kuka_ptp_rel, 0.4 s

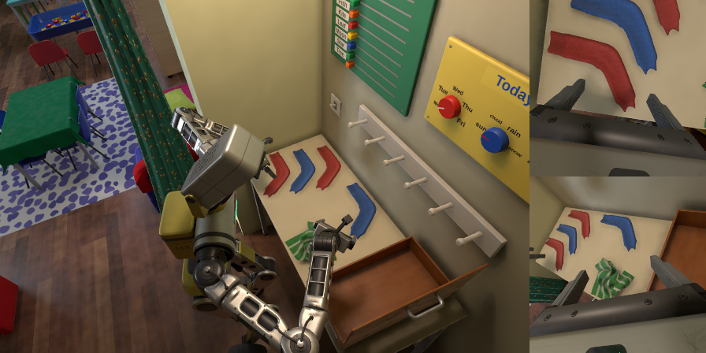R joints 89 45 -92 119 -103 44 -152, 441 -17 272, 33 63 -71, 80 -58 -15, 110. L joints 78 128 -115 138 52 -45 43, 207 449 124, 35 12 -93, 32 -95 0, 110. Torso joints 398. Base. Camera 288 -614 1284, -7 66 -75, 99 -4 -12

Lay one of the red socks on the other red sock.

R: PTP_REL {A1 -1.29, A2 -1.66, A3 -0.10, A4 -1.59, A5 -1.16, A6 -1.61, A7 -0.10}
R: GRIP(105.0)
L: PTP_REL {A1 -0.87, A2 -0.63, A3 1.21, A4 -2.42, A5 2.54, A6 1.32, A7 -2.06}
L: GRIP(86.0)
